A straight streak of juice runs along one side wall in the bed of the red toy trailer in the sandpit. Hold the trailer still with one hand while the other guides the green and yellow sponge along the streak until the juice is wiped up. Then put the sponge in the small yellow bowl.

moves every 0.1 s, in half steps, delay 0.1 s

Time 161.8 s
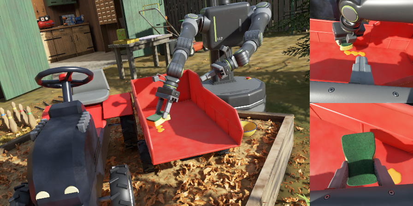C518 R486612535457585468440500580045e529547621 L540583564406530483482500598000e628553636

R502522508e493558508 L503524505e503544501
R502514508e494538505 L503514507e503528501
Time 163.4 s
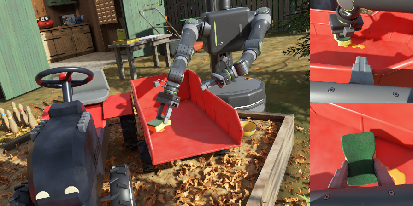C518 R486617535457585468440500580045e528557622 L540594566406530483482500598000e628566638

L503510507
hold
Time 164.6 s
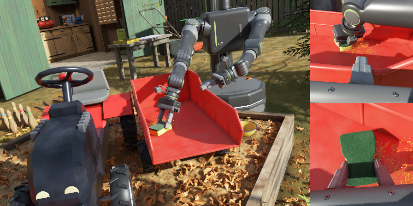C518 R486625537458584465436501577045e526565626 L540594566406529482482500598000e628566638

R497504537505532496500
R497502537505536496500
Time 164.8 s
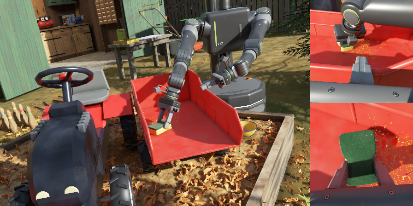C518 R486625539456585470445501583045e527565626 L540594566406529482482500598000e628566638

R497504537503536496500 L504510505
R498502538502536499500
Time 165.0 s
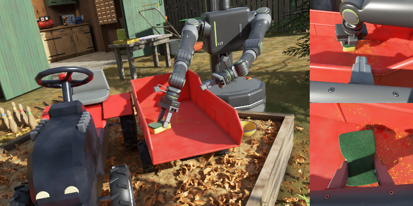C518 R486625542454586477456501590045e527565625 L540594566406529482482500598000e628566638

R496502539502536499500
R496502539502536499500
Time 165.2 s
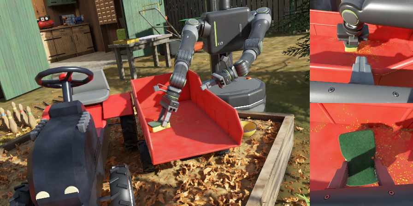C518 R485625546452586483468501595045e527566626 L540594566406529483482500598000e628565638

R496502539502536499500
R495502540503536501500
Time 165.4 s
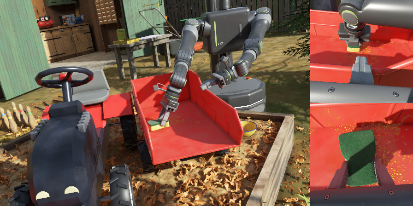C518 R485625549450586489481501598045e528566626 L540594566406529483482500598000e628565638

R495502542503536501500
R496502544502538499500
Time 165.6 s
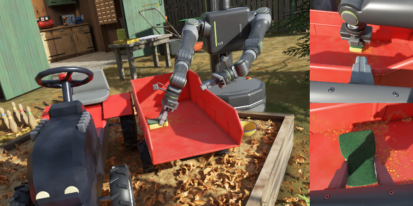C518 R484625553449586496494501600045e528565625 L540594566406529483482500598000e628565638

R495502545502538499500
R493502545502536499500
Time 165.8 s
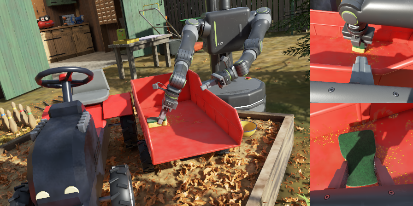C518 R483625557449586503508501600045e528565625 L540594566406529483482500598000e628565638

R493502545502534499500
R494502543502532499500
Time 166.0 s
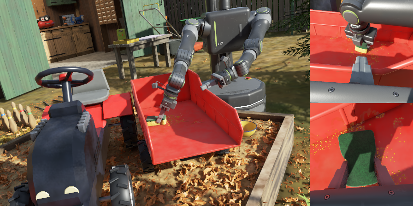C518 R483625561450586510520501598045e527564625 L540594566406529483482500598000e628565638

R495500536503528501500
R497500526
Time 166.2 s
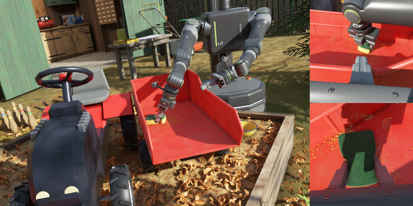C518 R482625564452586515531501595045e526565626 L540594566406529483482500598000e628565638

R500502513502506499500
R500502509
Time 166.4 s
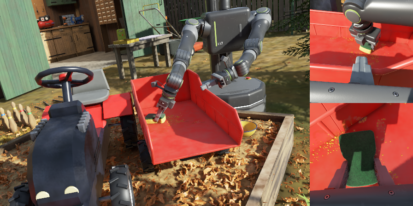C518 R481625566452586517535500594045e526565626 L540594566406529483482500598000e628565638

hold
hold
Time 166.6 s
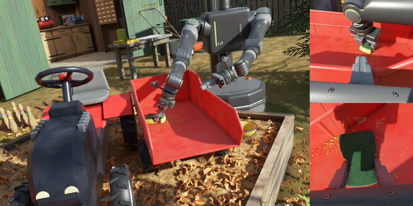C518 R481625566452586518535500594045e526564626 L540594566406529483482500598000e628565638

hold
hold
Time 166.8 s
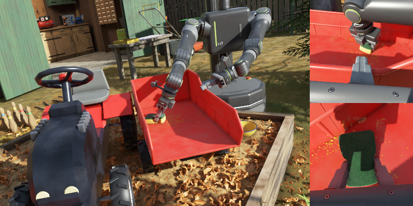C518 R481625566452586518535500594045e526564626 L540594566406529483482500598000e628565638

hold
hold
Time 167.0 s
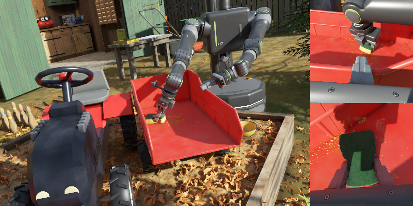C518 R481625566452586518535500594045e526564626 L540594566406529483482500598000e628565638

hold
hold
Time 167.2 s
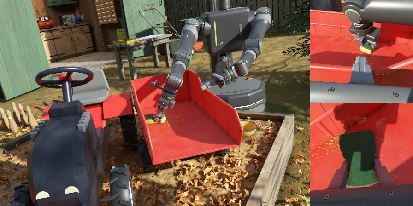C518 R481625566452586518535500594045e526564626 L540594566406529483482500598000e628565638

hold
hold
